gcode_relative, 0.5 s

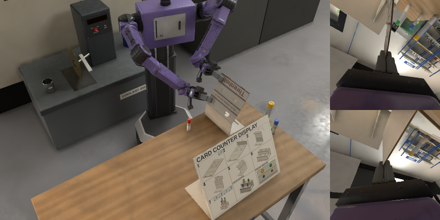R 621 69 992, 89 41 22, -21 78 -59, 6. L 605 131 1110, 96 27 0, -25 89 -38, 6. Base. Camera 1745 -531 2127, -69 21 -69, 30 95 -2

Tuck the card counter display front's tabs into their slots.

T1 G91 G1 X-0.9 Y5.5 Z-7.0 A-18.7 B-5.0 C0.6 S0.0
T2 G91 G1 X-6.0 Y21.7 Z-22.6 A-2.1 B-0.1 C-0.2 S0.2
